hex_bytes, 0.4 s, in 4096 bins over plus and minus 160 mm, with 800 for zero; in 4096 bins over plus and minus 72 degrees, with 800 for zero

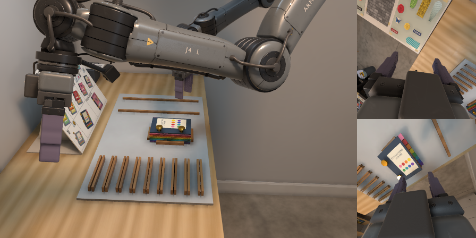R 37 507 1134, 0 100 0, 47 0 88, 60. L -201 316 472, -11 93 -36, -30 31 90, 94. Base. Camera 1496, 2 48 88, 100 -4 0

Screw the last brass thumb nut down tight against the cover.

done
